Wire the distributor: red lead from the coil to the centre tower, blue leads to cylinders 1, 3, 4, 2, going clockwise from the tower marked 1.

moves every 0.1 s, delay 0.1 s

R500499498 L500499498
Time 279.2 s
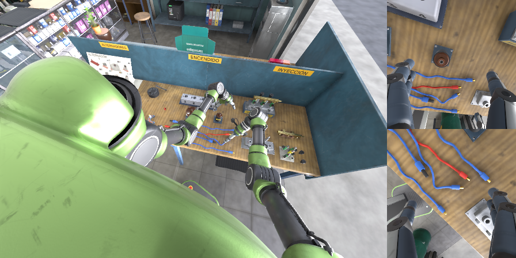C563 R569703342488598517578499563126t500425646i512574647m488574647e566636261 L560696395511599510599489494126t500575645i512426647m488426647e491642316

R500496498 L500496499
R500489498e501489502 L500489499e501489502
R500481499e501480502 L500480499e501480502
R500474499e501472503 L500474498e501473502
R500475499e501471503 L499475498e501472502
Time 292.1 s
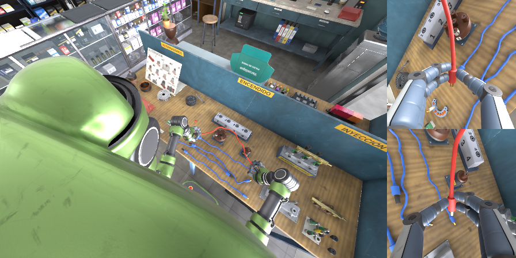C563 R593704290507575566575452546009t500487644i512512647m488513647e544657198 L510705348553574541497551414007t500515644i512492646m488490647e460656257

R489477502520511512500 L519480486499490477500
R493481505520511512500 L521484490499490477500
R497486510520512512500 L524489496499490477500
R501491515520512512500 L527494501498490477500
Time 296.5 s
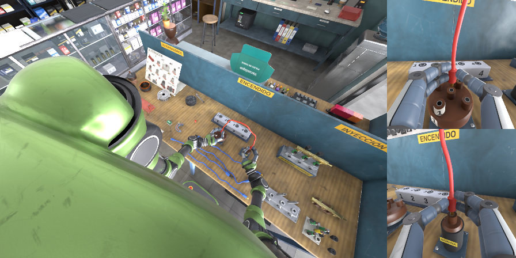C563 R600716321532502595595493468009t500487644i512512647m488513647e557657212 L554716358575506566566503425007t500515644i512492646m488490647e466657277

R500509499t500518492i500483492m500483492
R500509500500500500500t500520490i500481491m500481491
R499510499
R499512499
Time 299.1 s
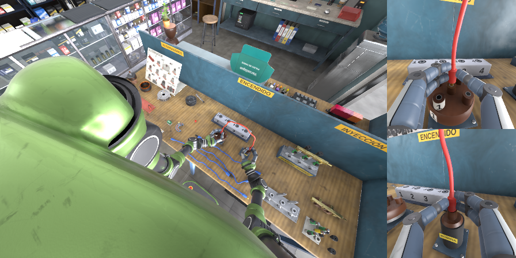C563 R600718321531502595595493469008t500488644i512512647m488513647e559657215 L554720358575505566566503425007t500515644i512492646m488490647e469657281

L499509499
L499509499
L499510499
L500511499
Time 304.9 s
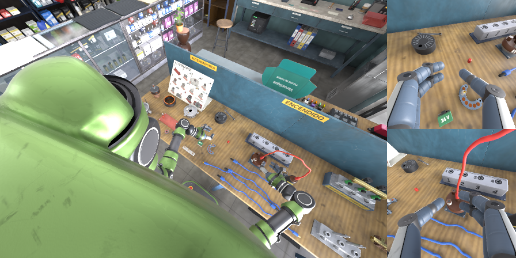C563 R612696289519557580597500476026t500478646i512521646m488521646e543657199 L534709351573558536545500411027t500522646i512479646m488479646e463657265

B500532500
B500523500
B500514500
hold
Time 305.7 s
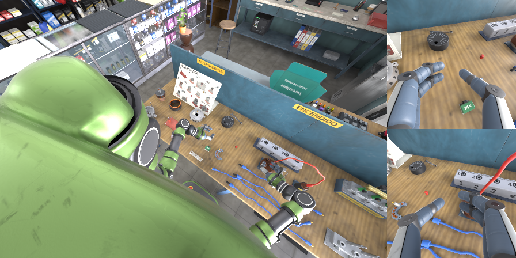C563 R612696289519557580597500476026t500478646i512521646m488521646e542657200 L533709352573558536545500411027t500522646i512479646m488479646e462657266

hold
hold
hold
hold
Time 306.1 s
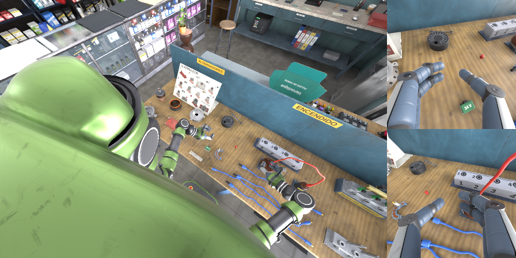C563 R612696289519557580597500477026t500478646i512521646m488521646e543657200 L533709352573558536545500411027t500522646i512479646m488479646e462657266

hold
R504502490498501496500t500493500i500507500m500506500 L503500491500502502500t500507499i500493500m500493500
R508504480496501491500t500491500i500509500m500509500 L506502483501505505500t500511499i500489500m500489500
R514507467493501485500 L511503471501508509500t500510500
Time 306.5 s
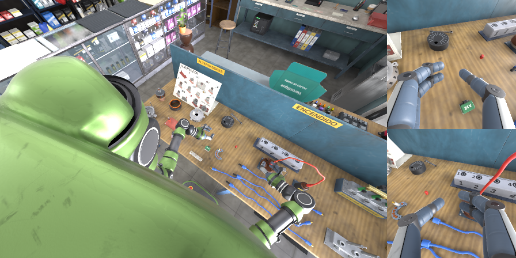C563 R612696289520557580597499476028t500477646i512521646m488522646e542657200 L533709351573558536544500410028t500523646i512478646m488478647e462657266

R519510458490501481500i500505500 L514504463501510511500
R522512452488501480500 L517504457501512513500
R524513449486501479500 L518505455501513514500
R526513447485501480500 L519506453501514515500
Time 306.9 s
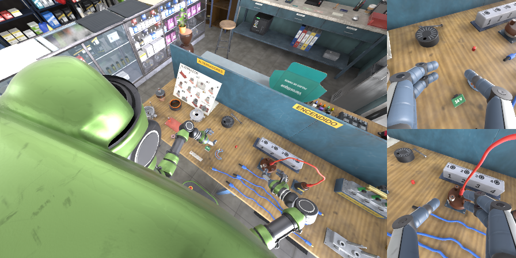C563 R617699277531560574595480476044t500469646i512529646m488530647e537657199 L537710341569566530535506407048t500533646i512468646m488468647e460657262

R526513446483500480500 L519506453502514515500
R526513445482499482500 L519506452502515516500
R526513445480498483500 L519506451501515516500
R527514444479497485500 L520505450501515517500
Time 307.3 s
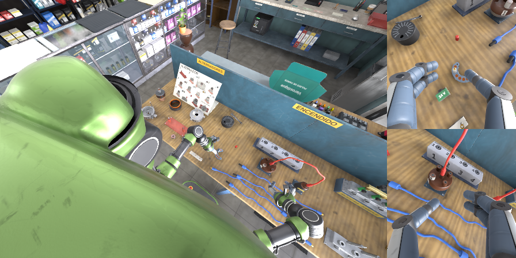C563 R626704260544563563588456482044t500469646i512530646m488530647e533656200 L543713326561576522519513403048t500533646i512468646m488468647e456656262

R528514443478496486500 L521506449501516517500
R529514442478494488500 L521506449502516517500
R529514442477494490500 L522506449501516518500
R530514442476493493500 L522506448501516518500
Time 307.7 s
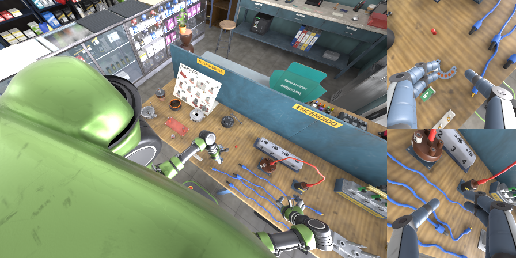C563 R635708242552569550580441498044t500469646i512530646m488530647e534656202 L549715310548586514500516401048t500533646i512468646m488468647e455657266

R530514442476492495500 L522506448501516518500
R530514442476491497500 L521507448501516517500
R530514442476491499500 L521506449501516517500
R529513442476490501500 L521507449501516517500
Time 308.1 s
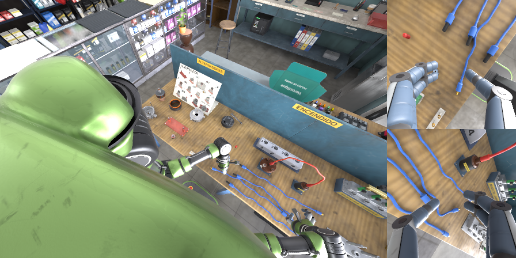C563 R644713223553577536576438521044t500469646i512530646m488530647e541657204 L556717293532594509479516404048t500533646i512468646m488468647e461658272

R529513444476490504500 L520507450501516517500
R528513447478489507500 L519508453501515517500
R526514451479489509500 L517509458501514516500
R522515458481488512500 L514511465501513514500
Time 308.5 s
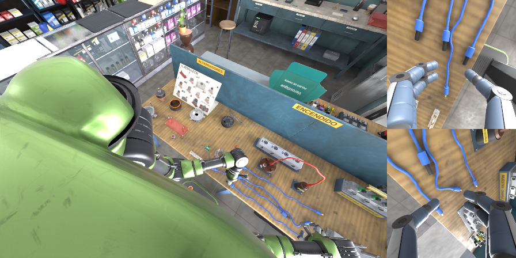C563 R652718205547586522574449544044t500469646i512530646m488530646e553658204 L562720277515599507460513409048t500533646i512468646m488468647e475657275

R518516465482488513500 L511513472501512513500
R514517474484487515500 L507515479500511512500
R511517481486487516500 L505516486500510511500
R508518487488487518500 L503517491500509509500
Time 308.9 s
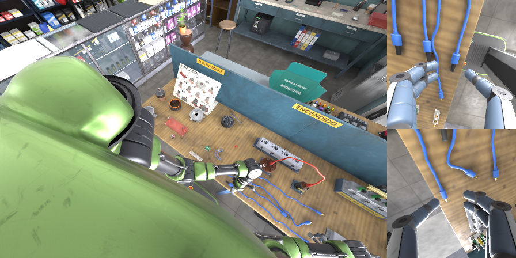C563 R658724192532594510572469562044t500469646i512530646m488530646e567656203 L565724267501600508446507416048t500533646i512468646m488468647e488654274

R506518491489487519500 L502516494500508508500
R503515495491489518500 L500514496501506507500
R502511497493491515500 L500511497501505505500
R500506498
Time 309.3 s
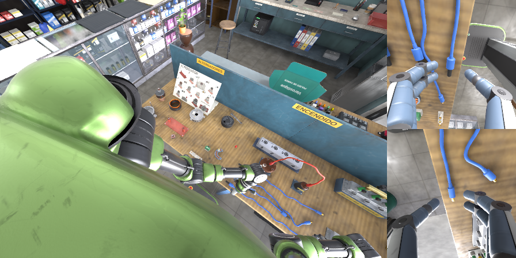C563 R660730188511599501566492574044t500469646i512530646m488530646e582652203 L566730265491599508438501421048t500533646i512468646m488468647e498651274

hold
hold
R498499500500500501500
hold
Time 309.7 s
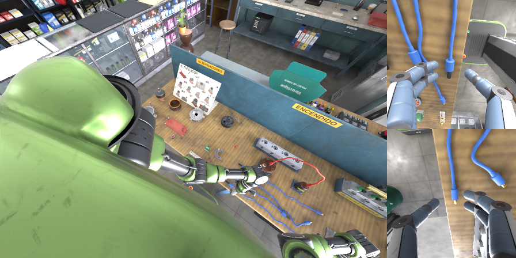C563 R660732188503600498563500578044t500469646i512530646m488530646e587650204 L566732264489599509436500423048t500533646i512468646m488468647e500650273

hold
hold
hold
hold
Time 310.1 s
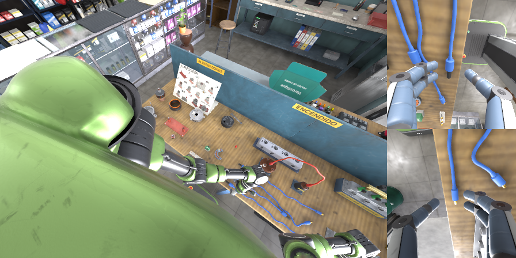C563 R660732188502600498563500577044t500469646i512530646m488530646e588649204 L566732264489599509436500423048t500533646i512468646m488468647e501650273

hold
R497498500 L497499500
hold
hold
hold
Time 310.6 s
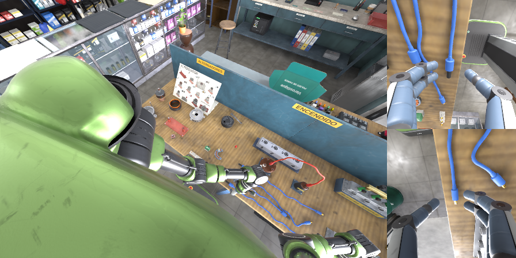C563 R660732188502600498563500577044t500469646i512530646m488530646e588649204 L566732264489599509436500423048t500533646i512468646m488468647e500650273

R501509502500500499500t500505500i500496500m500496500 L500510501501499500500t500495500i500504500m500504500
R503519503500499499500i500495500m500495500 L501520503502499500500i500510500m500505500
R504525504t500505500 L501526503503499500500t500495500i500505500
R504524502t500505500i500495500m500495500 L500525504503499500500t500494500i500504500m500505500
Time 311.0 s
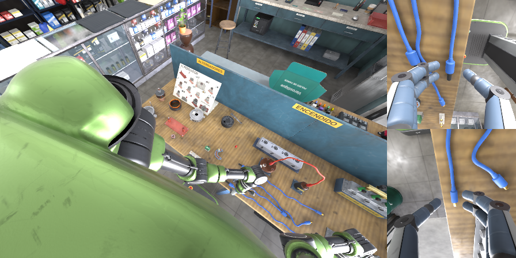C563 R661736188503600498563500578037t500473646i512527646m488527646e589649204 L566735265489599510437501422040t500529646i512473646m488471647e502649273

R502519501t500505500i500495500m500495500 L499519502i500503500m500505500
R500512500m500495500 L497514502t500499500i500501500m500501500
R498506500t500505498i500497499m500497499 Lt500495498i500505499m500504499
Rt500501500i500499500m500498500 Lt500499500i500502500m500502500
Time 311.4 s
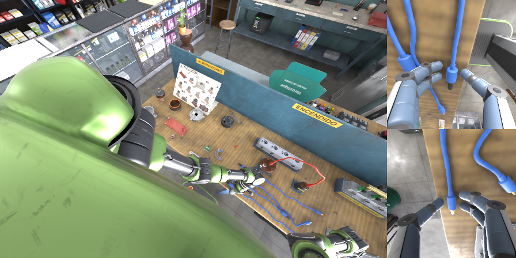C563 R662742189503600498563500578027t500478646i512522646m488522646e594646204 L566742266489599512437503422033t500525646i512476646m488475647e505647273

Lt500495499i500502500m500503500
Lt500493498i500504499m500505499
Lt500492498i500506499m500506499
Rt500499500 Lt500503501i500500501m500499500
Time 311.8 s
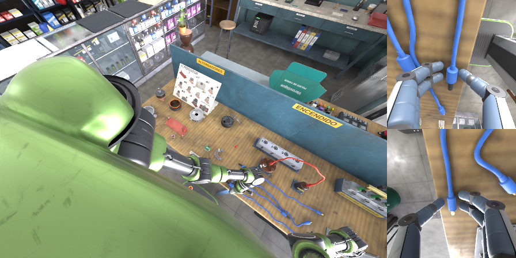C563 R662742189503600498563500578025t500479645i512521646m488520646e594646204 L566742266489599513438503422024t500519644i512478646m488479646e506647273

R499500499t500505500i500496500m500495500 Lt500502502i500502501m500503501
R499501499 Lt500505502i500502501
Ri500496500 Li500503501
R499502500t500505500i500496500m500495500 L499501499i500504500m500505500
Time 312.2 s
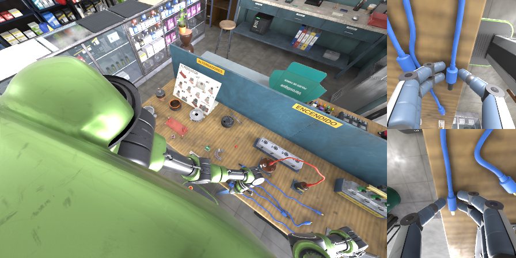C563 R662742189503600498563500578019t500482645i512518646m488517646e595646204 L566742266489599513438503422022t500521645i512481646m488482647e506647273

Rt500505500i500496500m500495500 L499502499i500504500m500505500
R499503501t500505500i500496500 L499503499i500505500m500505500
Rt500501500i500496500m500501500 Lm500505500
Ri500498500 Li500504500m500500499
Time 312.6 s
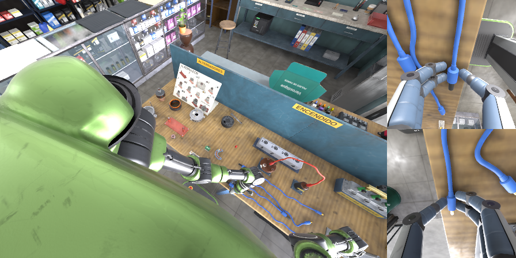C563 R663742189503600497563500578013t500484646i512515647m488514647e596646204 L567742266489599513438503422020t500522645i512483646m488486647e507647273

Rt500509496i500495498m500492497 Li500504500m500499500
Rt500518492i500489495m500485494 Li500504500
Rt500524488i500484493m500481492 Li500504500
Ri500484493 Li500504500
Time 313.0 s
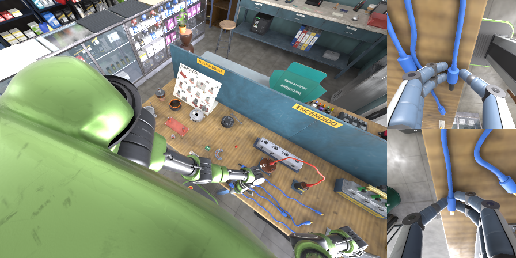C563 R663742189503600498563500578010t500486644i512513646m488513646e596645204 L567742266489599513438503422020t500522645i512485646m488486647e507647273

L497503499i500504500
Rt500521490 Li500504500
L497502499t500495498i500503499m500505498
L497501499t500486495i500509497m500511496
Lt500478491i500515494m500517493
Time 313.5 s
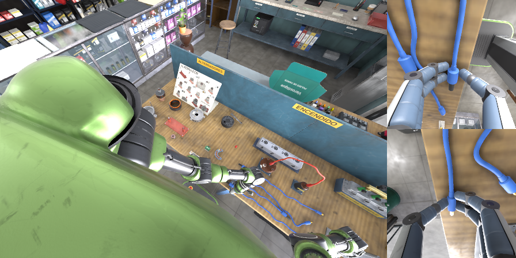C563 R663742189503600498563500578009t500487644i512513645m488513646e596646204 L567742266489599513438503422018t500522645i512487646m488486647e507647273

Lt500479491i500515493m500518492
hold
L498500500t500485494i500512495m500515494
Lt500489496i500509497m500511496
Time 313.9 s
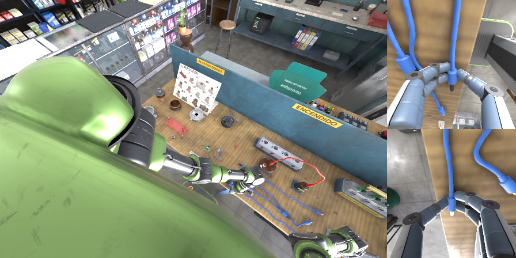C563 R663742189503600498563500578009t500487644i512513645m488513646e596646204 L566742266489599513438503422009t500516643i512490645m488489646e506647273

hold
R497499499501501499500 L499497500501499498500
R496494500502502499500 L500492499501498494500m500511496
R495484501506504499500 L501482498500496490500
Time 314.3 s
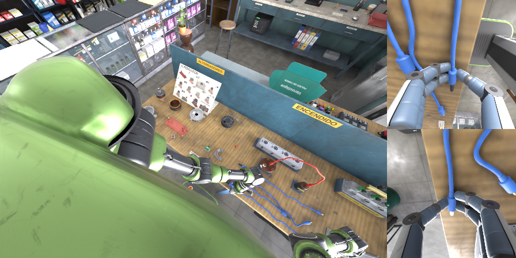C563 R662742189503600498563499578009t500487644i512513645m488513646e595646204 L566742266489599513438503422008t500516643i512491645m488490646e506647273

R493470504510507499500t500517492i500486494m500484493 L503469498499494486500
R490460508514509498500t500513495i500489496m500487495 L505460501498492483500
R487457514517510497500 L508457505497490482500
R486460520518509496500t500516494i500487495m500485494 L511460511495489481500t500486495i500511496m500513495
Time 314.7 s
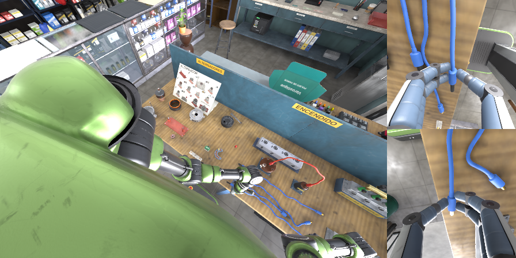C563 R660736190505600507567492573009t500487644i512513646m488513646e588649203 L567734265501599512443510418008t500516643i512491645m488490646e493653273

R485466525518509494500t500519492i500485494m500483493 L516466516494488480500t500484493i500512495m500514494
R484472530518508493500t500521490i500483493m500482492 L519472521493488479500t500481492i500514494m500516493
R483477533518508493500t500520490 L521476525493489478500
R482478536518508493500 L521478527493489478500
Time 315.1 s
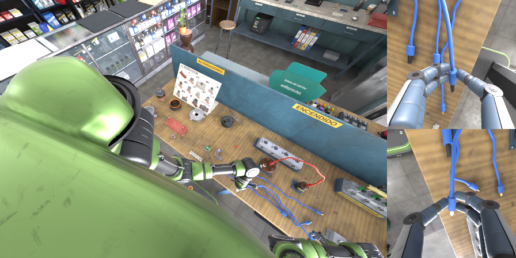C563 R657724198513596525574474563009t500487645i512513646m488513646e578653202 L573723269521598507457516411007t500515643i512492645m488490646e483655275

R481479537519509493500t500517492i500485494m500484493 L521478529494489478500
R480478539520510494500t500513494i500488495m500486494 L523478531495488478500i500514494
R480478541521510495500t500514494i500487495m500485494 L524478532496488478500
R480478542521511496500t500516493i500485494m500484493 L525478532496489478500
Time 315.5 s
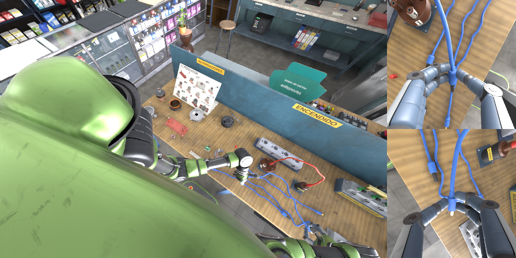C563 R652717210523588541576457549009t500487644i512514646m488513646e566656203 L581716278543590503472517405007t500515643i512491645m488490646e477656276

R480478543522511497500t500519491i500484493m500482492 L526477532497489478500
R479478544523511498500t500520490i500483492m500481491 L526478533497489479500
R479478544523511499500 L526478533498489479500
R479478543524510500500 L525478533499489480500
